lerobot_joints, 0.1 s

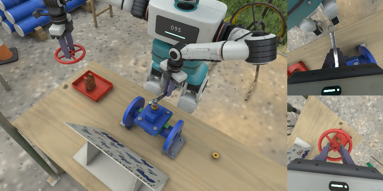R joints 125 70 -106 97 -76 106 94, 418 -414 311, 0 0 -100, -92 -39 0, 45. L joints 122 20 -117 132 -78 58 82, 283 54 164, 3 -5 -100, 35 94 -4, 17. Torso joints 353. Base. Camera 931 265 962, -55 -29 -78, -50 87 3
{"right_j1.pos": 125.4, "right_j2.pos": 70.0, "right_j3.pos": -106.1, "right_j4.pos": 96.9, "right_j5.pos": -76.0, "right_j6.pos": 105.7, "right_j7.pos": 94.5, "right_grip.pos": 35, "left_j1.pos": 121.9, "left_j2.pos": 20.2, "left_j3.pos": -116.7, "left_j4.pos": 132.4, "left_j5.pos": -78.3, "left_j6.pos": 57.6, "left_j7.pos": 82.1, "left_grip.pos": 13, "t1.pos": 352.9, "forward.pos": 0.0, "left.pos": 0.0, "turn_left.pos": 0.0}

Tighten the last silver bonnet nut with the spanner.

{"right_j1.pos": 125.5, "right_j2.pos": 69.5, "right_j3.pos": -106.0, "right_j4.pos": 96.7, "right_j5.pos": -75.8, "right_j6.pos": 106.0, "right_j7.pos": 94.8, "right_grip.pos": 27, "left_j1.pos": 121.9, "left_j2.pos": 25.9, "left_j3.pos": -119.1, "left_j4.pos": 132.6, "left_j5.pos": -79.0, "left_j6.pos": 60.3, "left_j7.pos": 62.6, "left_grip.pos": 0, "t1.pos": 352.5, "forward.pos": 0.0, "left.pos": 0.0, "turn_left.pos": 0.0}
